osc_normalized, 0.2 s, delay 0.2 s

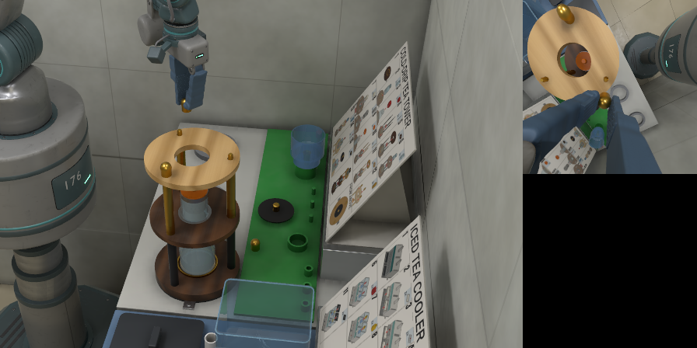R 441 30 385, 0 1 -100, -87 50 1, 18. Base. Camera 1070 -1076 1213, -30 72 -63, 92 40 2

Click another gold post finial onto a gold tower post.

[0.000, -0.004, -0.015, 0.000, 0.000, 0.000, 1.00, 0.000, 0.000, 0.000]
